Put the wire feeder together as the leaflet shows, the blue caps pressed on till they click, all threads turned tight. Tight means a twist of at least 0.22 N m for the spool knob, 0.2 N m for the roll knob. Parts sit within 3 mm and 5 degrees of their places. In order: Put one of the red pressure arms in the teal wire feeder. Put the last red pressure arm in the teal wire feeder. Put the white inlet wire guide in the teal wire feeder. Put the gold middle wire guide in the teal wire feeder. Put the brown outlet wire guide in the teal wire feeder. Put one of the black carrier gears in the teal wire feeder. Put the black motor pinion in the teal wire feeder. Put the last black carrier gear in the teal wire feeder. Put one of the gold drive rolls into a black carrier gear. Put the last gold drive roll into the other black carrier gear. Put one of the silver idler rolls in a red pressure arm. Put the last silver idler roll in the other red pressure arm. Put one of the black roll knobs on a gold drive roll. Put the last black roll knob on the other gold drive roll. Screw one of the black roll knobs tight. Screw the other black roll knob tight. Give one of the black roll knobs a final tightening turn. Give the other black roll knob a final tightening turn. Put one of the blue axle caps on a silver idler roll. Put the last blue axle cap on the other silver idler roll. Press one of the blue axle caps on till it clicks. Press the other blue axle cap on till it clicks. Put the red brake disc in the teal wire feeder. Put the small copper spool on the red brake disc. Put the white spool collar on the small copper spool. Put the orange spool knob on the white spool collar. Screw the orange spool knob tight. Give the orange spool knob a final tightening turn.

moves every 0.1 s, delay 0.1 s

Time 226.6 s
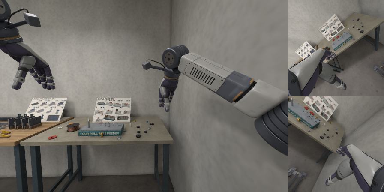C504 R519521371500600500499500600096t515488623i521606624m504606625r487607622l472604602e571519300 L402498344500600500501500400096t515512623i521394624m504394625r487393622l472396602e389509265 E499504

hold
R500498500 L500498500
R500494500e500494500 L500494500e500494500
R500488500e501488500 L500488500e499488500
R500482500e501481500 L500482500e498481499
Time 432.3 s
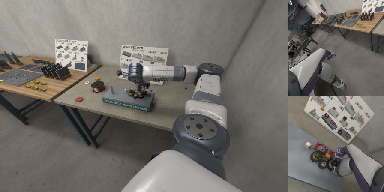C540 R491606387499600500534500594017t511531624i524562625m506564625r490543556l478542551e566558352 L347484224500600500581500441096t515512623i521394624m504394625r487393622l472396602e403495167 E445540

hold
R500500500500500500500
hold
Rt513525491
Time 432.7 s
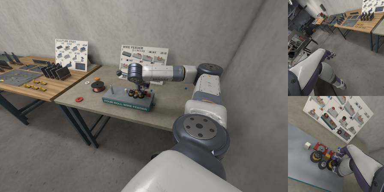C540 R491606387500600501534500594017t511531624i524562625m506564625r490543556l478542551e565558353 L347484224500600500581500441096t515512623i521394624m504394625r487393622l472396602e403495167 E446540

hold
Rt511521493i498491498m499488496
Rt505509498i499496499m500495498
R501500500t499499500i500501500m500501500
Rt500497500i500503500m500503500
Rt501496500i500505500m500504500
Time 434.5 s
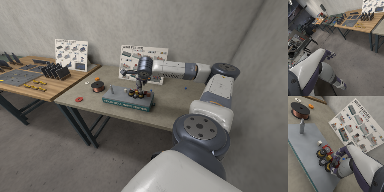C540 R488600388500600499467501595028t514525624i524568625m506568625r490540566l478539559e579554344 L347484224500600500581500441096t515512623i521394624m504394625r487393622l472396602e402495167 E445540

R492495503500453501500
R492496504500453501500
R492496503500453501500
R491496504500453501500
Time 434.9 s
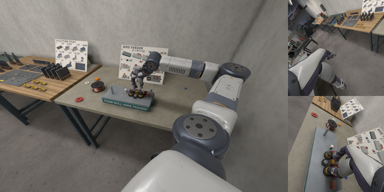C540 R485598389500600499418501557028t514525624i524568625m506568625r490540566l478539559e580554342 L347484224500600500581500441096t515512623i521394624m504394625r487393622l472396602e402495167 E445540

R491497503501452501500
R490497503501451501500
R490498503500452500500
R489498503500452500500
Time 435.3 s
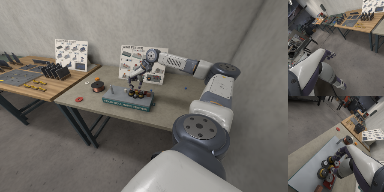C540 R482596390500600499400500497028t514525624i524568625m506568625r490540566l478539559e571556350 L347484224500600500581500441096t515512623i521394624m504394625r487393622l472396602e402495167 E445540

R488500503500454500500e456505524 Le500500500
R488500504501459501500
R489501504501469500500
R491503503500479500500
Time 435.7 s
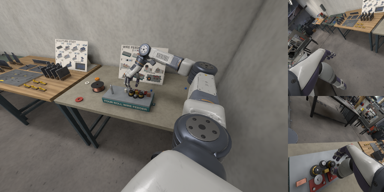C540 R478596391500600499415499447028t514525624i524568625m506568625r490540566l478539559e558558356 L347484224500600500581500441096t515512623i521394624m504394625r487393622l472396602e403495167 E445540

R493506502500489500500
R495507502
hold
R499502500
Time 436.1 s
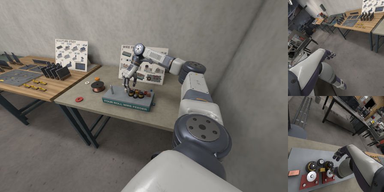C540 R475598393499600499427499431028t514525624i524568625m506568625r490540566l478539559e550559360 L347484224500600500581500441096t515512623i521394624m504394625r487393622l472396602e403495167 E445540

R500501500
hold
hold
R500500500
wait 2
R499509500500500499500t501497500i500503500m500503500
R499518499
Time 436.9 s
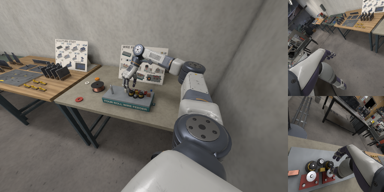C540 R475599393500600500427499432028t514525624i524568625m506569625r490540566l478539559e550559360 L347484224500600500581500441096t515512623i521394624m504394625r487393622l472396602e402495167 E445540

R499521499
R500516500
R501509500501500500500
hold
